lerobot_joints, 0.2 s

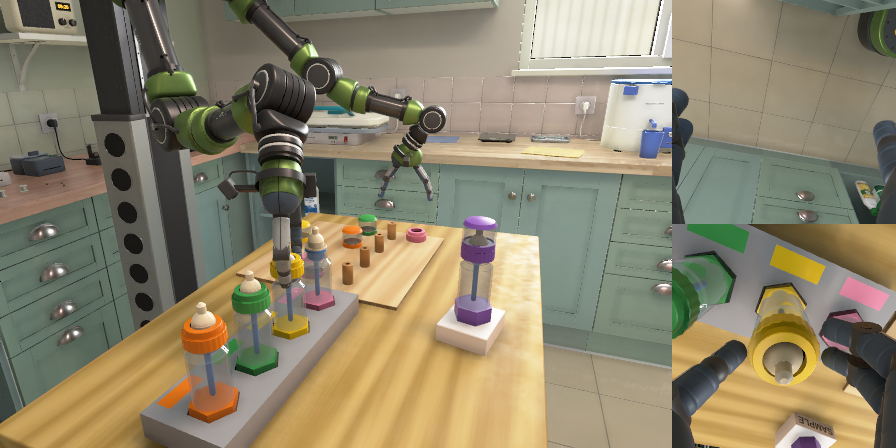R joints 32 19 87 -24 -77 -140, 522 -550 999, -1 3 -100, -29 96 3, 53, tips 0 -36 145, 12 35 146, -12 34 146. L joints 0 39 37 0 -116 0, 601 220 896, 0 0 -100, -100 0 0, 126, tips 0 75 145, 12 -74 147, -12 -74 147. Torso joints 765. Base. Camera 748 -1087 1262, -26 91 -33, 96 26 -2
{"right_j1.pos": 32.4, "right_j2.pos": 19.3, "right_j3.pos": 87.0, "right_j4.pos": -24.5, "right_j5.pos": -76.8, "right_j6.pos": -140.0, "right_grip.pos": 42, "right_thumb_x.pos": 0.0, "right_thumb_y.pos": -35.8, "right_thumb_z.pos": 144.9, "right_index_x.pos": 11.5, "right_index_y.pos": 34.7, "right_index_z.pos": 146.1, "right_middle_x.pos": -11.5, "right_middle_y.pos": 34.5, "right_middle_z.pos": 146.3, "left_j1.pos": 0.0, "left_j2.pos": 39.2, "left_j3.pos": 36.6, "left_j4.pos": 0.0, "left_j5.pos": -115.8, "left_j6.pos": 0.0, "left_grip.pos": 100, "left_thumb_x.pos": 0.0, "left_thumb_y.pos": 75.2, "left_thumb_z.pos": 145.4, "left_index_x.pos": 11.5, "left_index_y.pos": -74.1, "left_index_z.pos": 146.5, "left_middle_x.pos": -11.5, "left_middle_y.pos": -74.1, "left_middle_z.pos": 146.5, "t1.pos": 765.3, "forward.pos": 0.0, "left.pos": 0.0, "turn_left.pos": 0.0}

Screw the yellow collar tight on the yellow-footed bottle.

{"right_j1.pos": 35.3, "right_j2.pos": 17.0, "right_j3.pos": 90.3, "right_j4.pos": -8.8, "right_j5.pos": -69.1, "right_j6.pos": -166.2, "right_grip.pos": 36, "right_thumb_x.pos": 0.0, "right_thumb_y.pos": -31.8, "right_thumb_z.pos": 144.9, "right_index_x.pos": 11.5, "right_index_y.pos": 30.7, "right_index_z.pos": 146.1, "right_middle_x.pos": -11.5, "right_middle_y.pos": 29.4, "right_middle_z.pos": 146.3, "left_j1.pos": 0.0, "left_j2.pos": 39.3, "left_j3.pos": 36.4, "left_j4.pos": 0.0, "left_j5.pos": -115.8, "left_j6.pos": 0.0, "left_grip.pos": 100, "left_thumb_x.pos": 0.0, "left_thumb_y.pos": 75.2, "left_thumb_z.pos": 145.4, "left_index_x.pos": 11.5, "left_index_y.pos": -74.1, "left_index_z.pos": 146.5, "left_middle_x.pos": -11.5, "left_middle_y.pos": -74.1, "left_middle_z.pos": 146.5, "t1.pos": 765.4, "forward.pos": 0.1, "left.pos": 0.0, "turn_left.pos": 0.0}
